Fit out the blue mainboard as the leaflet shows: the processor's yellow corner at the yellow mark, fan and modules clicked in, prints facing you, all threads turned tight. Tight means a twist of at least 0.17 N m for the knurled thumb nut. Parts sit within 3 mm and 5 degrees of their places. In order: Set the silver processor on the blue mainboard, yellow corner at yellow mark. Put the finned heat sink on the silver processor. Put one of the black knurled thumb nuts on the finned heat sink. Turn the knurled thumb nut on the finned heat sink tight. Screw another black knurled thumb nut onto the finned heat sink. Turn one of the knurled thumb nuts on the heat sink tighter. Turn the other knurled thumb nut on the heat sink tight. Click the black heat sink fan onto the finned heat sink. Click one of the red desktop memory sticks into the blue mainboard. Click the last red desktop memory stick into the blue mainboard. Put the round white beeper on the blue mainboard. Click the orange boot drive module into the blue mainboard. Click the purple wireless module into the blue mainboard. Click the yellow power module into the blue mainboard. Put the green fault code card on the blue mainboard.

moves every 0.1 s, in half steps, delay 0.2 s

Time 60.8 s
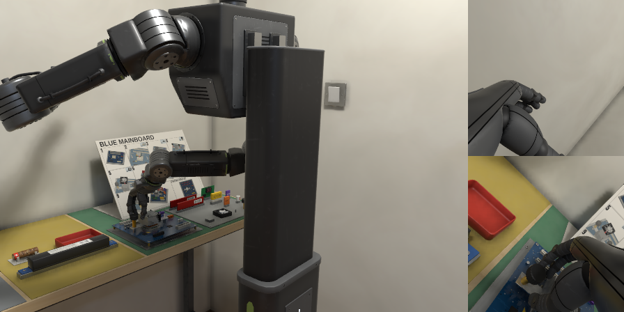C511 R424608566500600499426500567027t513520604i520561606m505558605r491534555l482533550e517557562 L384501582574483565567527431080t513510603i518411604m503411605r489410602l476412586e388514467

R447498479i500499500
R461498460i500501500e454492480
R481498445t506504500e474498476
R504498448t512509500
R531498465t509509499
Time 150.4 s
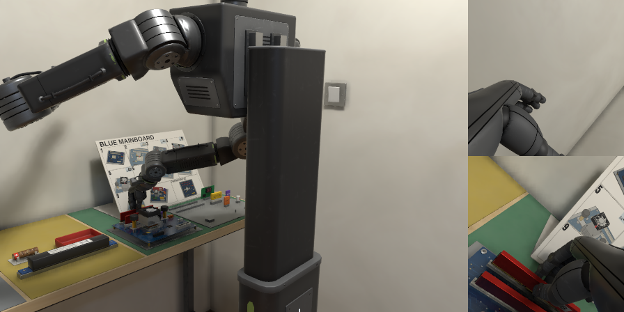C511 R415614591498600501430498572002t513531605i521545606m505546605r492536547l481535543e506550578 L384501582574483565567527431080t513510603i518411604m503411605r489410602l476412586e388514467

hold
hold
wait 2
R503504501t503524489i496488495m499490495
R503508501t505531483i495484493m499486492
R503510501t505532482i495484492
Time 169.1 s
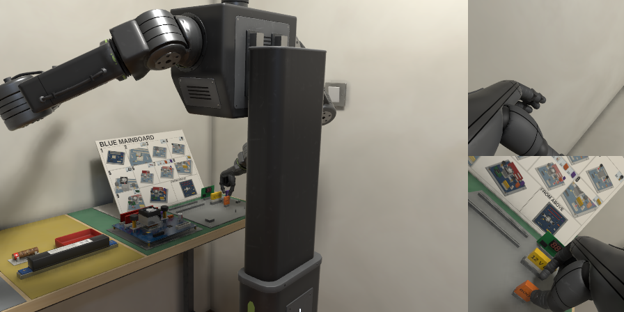C511 R491611641494600506426492567009t512524605i513554605m505536562r492534556l482533550e568525600 L385501582574483565567527431080t513510603i518411604m503411605r489410602l476412586e388514467

R499500498
R498500496
hold
hold
R501498497
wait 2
R503510497
R503520497
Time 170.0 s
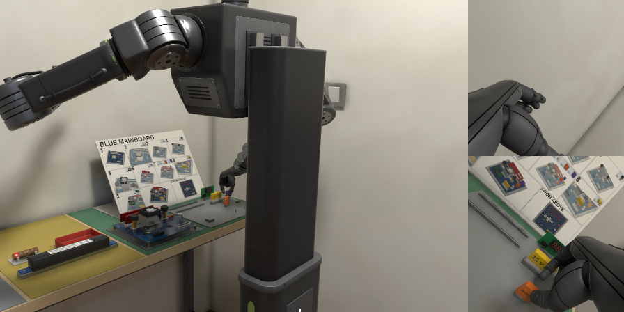C511 R491612640494600506426492567009t512524605i513554605m505536562r492534556l482533550e567526599 L385501582574483565567527431080t513510603i518411604m503411605r489410602l476412586e388514467

R503526497
R501524497
R501516497
hold
hold
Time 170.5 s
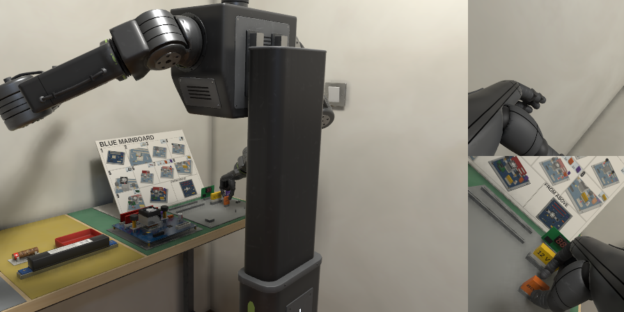C511 R491616640494600505426492567009t512524605i513554605m505536562r492534556l482533550e566529598 L385501582574483565567527431080t513510603i518411604m503411605r489410602l476412586e388514467

Rt500504500i500498500
Rt500506500i500496500
Rt500506500
Rt500506499i500496500
Rt500506499i500496500
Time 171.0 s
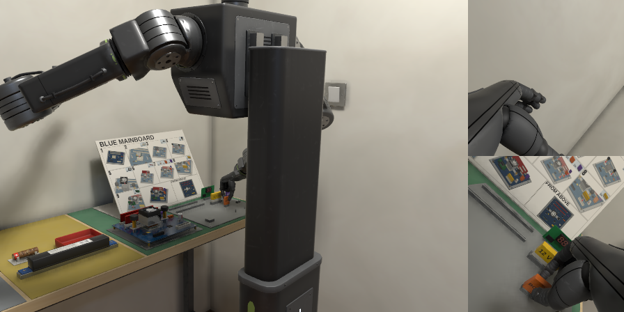C511 R491616640494600506426492567003t512529605i513551605m505536562r492534556l482533550e566529598 L385501582574483565567527431080t513510603i518411604m503411605r489410602l476412586e388514467

Rt500505500i500496500
Rt500501499i500498499
Rt501506497i501493497m500500499r500500499l500500499
Rt501511495i502489495m500500497r500500497l500500498
Rt502512496i502488496
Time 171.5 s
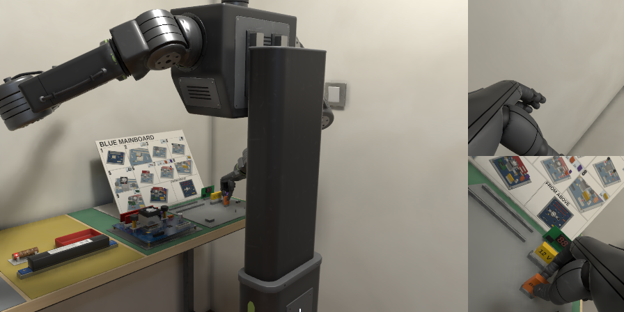C511 R491616640494600506426492567000t512532604i513549605m505536562r492534556l482533550e566529598 L385501582574483565567527431080t513510603i518411604m503411605r489410602l476412586e388514467

Ri502489496m500500497l500500498
Rm500500497r500500498l501500498
Rt501511496r500500498
Rm500500497r500500498l500500498
hold
Rm500500497r500500498l500500498
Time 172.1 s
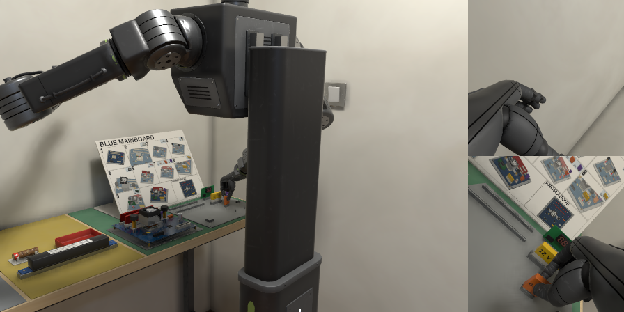C511 R491616640494600506426492567000t513533604i514548605m506537556r492533550l482533545e566529598 L385501582574483565567527431080t513510603i518411604m503411605r489410602l476412586e388514467

hold
R499488498
R498472496m500501498r500501498l500501499
R485456485
R465448465e505482511
R440452443
R420460426
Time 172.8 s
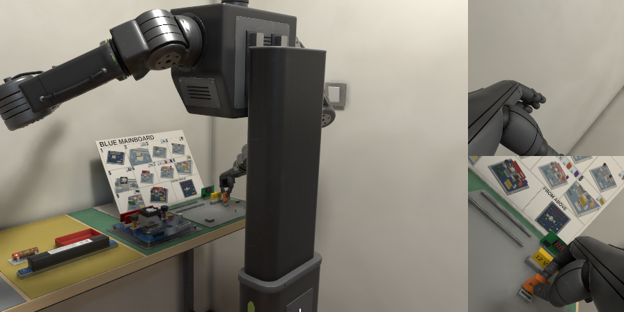C511 R489611638494600506426492567000t513533604i514548605m506538553r492534548l482534544e567526599 L385501582574483565567527431080t513510603i518411604m503411605r489410602l476412586e388514467

R409470415498500501500
R405476412
R405484411
R403488411
R402494409e428562466
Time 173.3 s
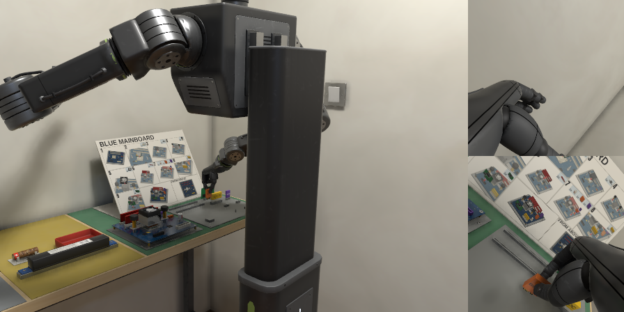C511 R471604622494600505426492567000t513533604i514548605m506538553r492534548l482534544e561535595 L385501582574483565567527431080t513510603i518411604m503411605r489410602l476412586e388514467

R402498409
R405506412
R411514416
R427522431
R451528452
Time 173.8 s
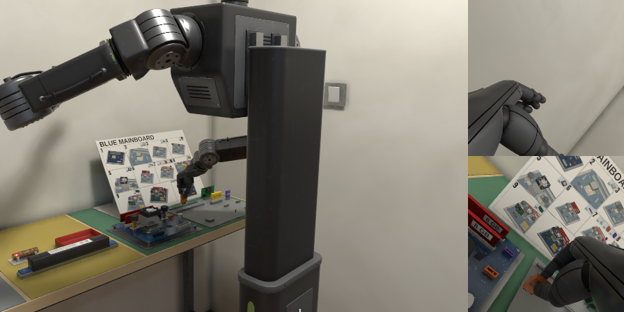C511 R450605603494600505426492567000t512533604i514548605m506538553r492534548l482534544e545547586 L384501582574483565567527431080t513510603i518411604m503411605r489410602l476412586e388514467

R474528474
hold
hold
hold
hold
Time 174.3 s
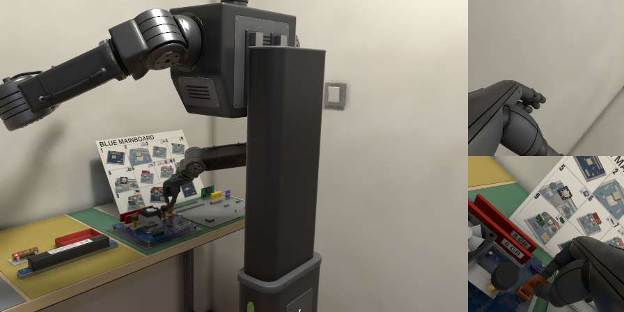C511 R443610597494600505426492567000t512533604i514548605m506538553r492534548l482534544e538551581 L384501582574483565567527431080t513510603i518411604m503411605r489410602l476412586e388514467

hold
hold
Rt502511496r500501499l500501499
R504500500
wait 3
R502502499500504500500
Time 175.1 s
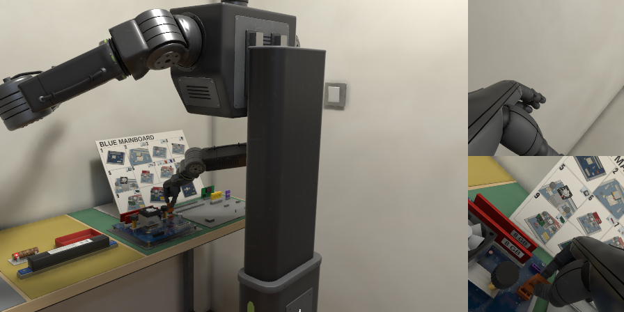C511 R444610597494600505426492567000t513533604i514548605m506538553r492535547l482535543e538551581 L384501582574483565567527431080t513510603i518411604m503411605r489410602l476412586e388514467

R501504497501508502500
R501508497
R502508499
R502508499
R502508499
hold
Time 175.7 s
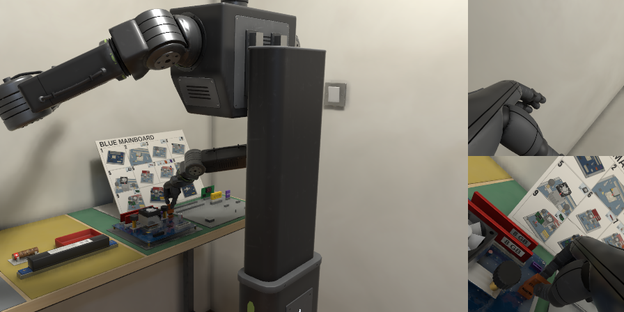C511 R443611597493600506429491570000t513533604i514548605m506538553r492535547l482535543e538552579 L384501582574483565567527431080t513510603i518411604m503411605r489410602l476412586e388514467

hold
hold
R502508499t503514494i502487495r499501500
R502512499t503519491i503482492
R502516499t503520491i503481491
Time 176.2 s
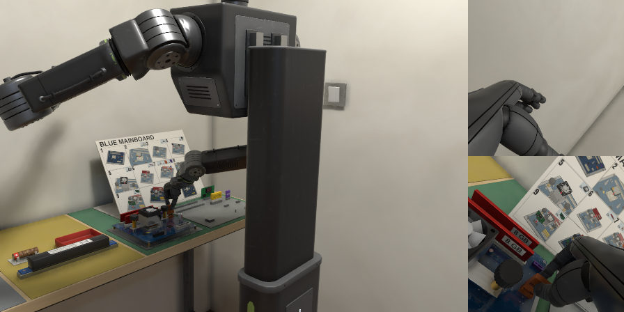C511 R443612597493600506429491570000t513533604i514548605m506538553r492535547l482535543e537552579 L384501582574483565567527431080t513510603i518411604m503411605r489410602l476412586e388514467

R504516498
R504514500i502480491
hold
hold
hold
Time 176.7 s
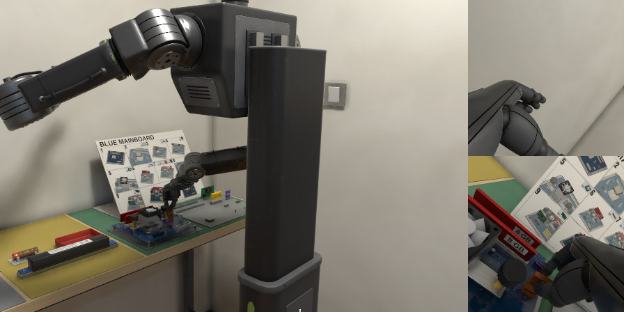C511 R443613597493600506429491570000t514534603i515549605m506538553r491536547l482535543e537552579 L384501582574483565567527431080t513510603i518411604m503411605r489410602l476412586e388514467

R505516502t503521490i503477488
R505518502t503522489i503475487
Rt504523489
Ri505475487
hold
hold
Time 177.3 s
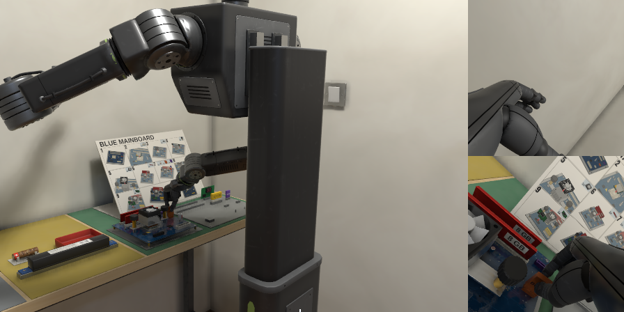C511 R443614597493600506429491570000t513534603i514548605m506538553r491536547l482535543e537553578 L385501582574483565567528431080t513510603i518411604m503411605r489410602l476412586e388514467

R504508500t504519491i504479490
R504504500t504517493i503482492
Rt504515494i503484493
R504504498t503513495i501485494
Rt502512496
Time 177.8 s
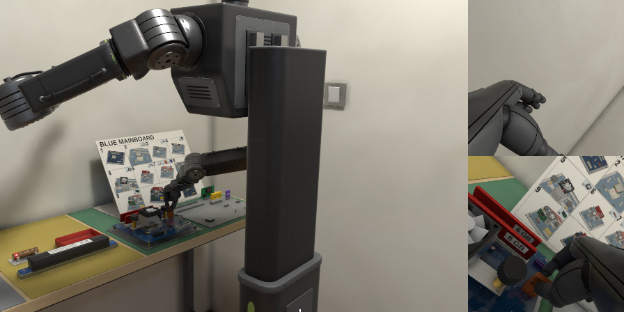C511 R444614597493600506429491570000t514534603i517549605m506538553r491536547l482535543e537553578 L385501582574483565567527431080t513510603i518411604m503411605r489410602l476412586e388514467

Rt502511496i501486495
Rt503511496i502487495
Ri502488495
Rt502506498i501494498
R503500501t499500500i500499500
Rt500499500i500501500
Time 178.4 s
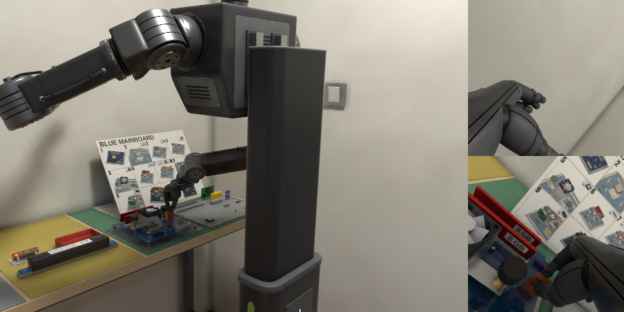C511 R444614597493600506429491570000t512533604i513550605m506538553r491536547l482535543e537553578 L384501582574483565567527431080t513510603i518411604m503411605r489410602l476412586e388514467

Rt500498500i500501500
Rt501498500i500502500
Rt500497500
R502498499i499502500
Rt500497500i499500500m500500502r500500501l500500501
Rt500497500m500499504l500498502
Ri500501500m500498505r500498505l501498505
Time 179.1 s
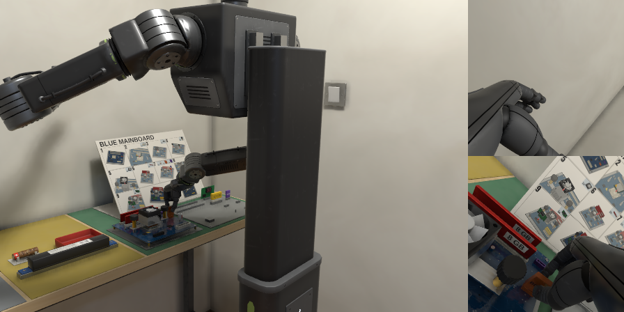C511 R444614597493600506429491570004t513529604i513552605m506538553r491536547l482535543e537552578 L384501582574483565567527431080t513510603i518411604m503411605r489410602l476412586e388514467

R502490499t500497501m500499505r500499503l500499503e498496512
R503472501r501497504l501498503
R513456516i500501500m500501503r501499503l501499502
R532450538t500499500m500501503l501499502
R553456567500498500500m500500502
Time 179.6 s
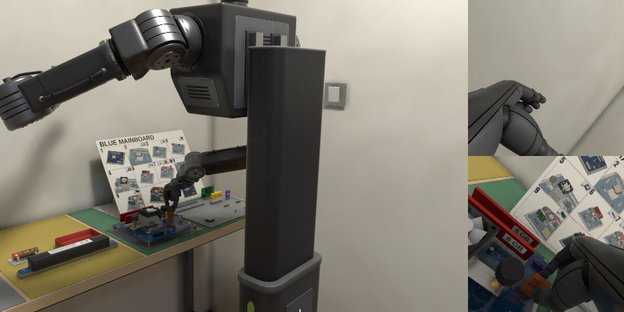C511 R444611597493600506429491570007t512525605i513554605m506536559r492533552l482533547e538551581 L384501582574483565567527431080t513510603i518411604m503411605r489410602l476412586e388514467

R569466590m499500502r500500501l500500501
R578476604r499500501
R583484610499498498500l500500501
R585490611r500500501e557434560
R585494611e551432557
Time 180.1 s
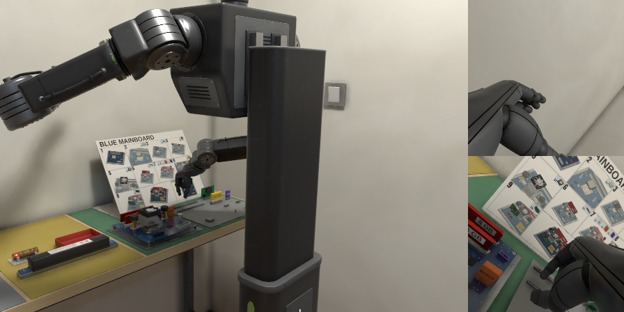C511 R456604613493600505428491569008t512525605i513554605m505537562r492533554l482532549e551542592 L385501582574483565567527431080t513510603i518411604m503411605r489410602l476412586e388514467

R585498611e544434551
R584502609500498500500
R584506609
R583510610
R582516608
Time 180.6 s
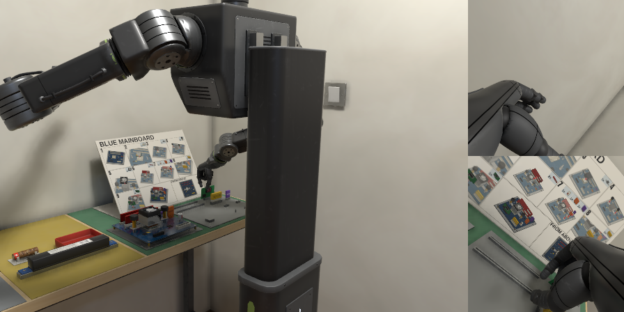C511 R473604637494600505427492568009t512525605i513554605m505537562r492533555l482532550e560529602 L385501582574483565567527431080t513510603i518411604m503411605r489410602l476412586e388514467

R580526605502498499500
R569532590
R550534565
R530528539
R514516518
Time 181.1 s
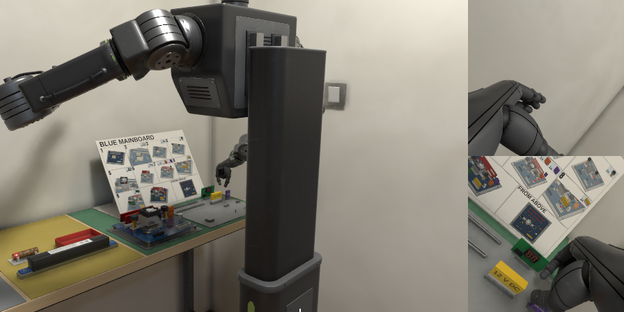C511 R489609659494600504426492567009t512525605i513554605m505537562r492533555l482532550e558521609 L385501582574483565567527431080t513510603i518411604m503411605r489410602l476412586e388514467

R506506504
hold
hold
hold
hold
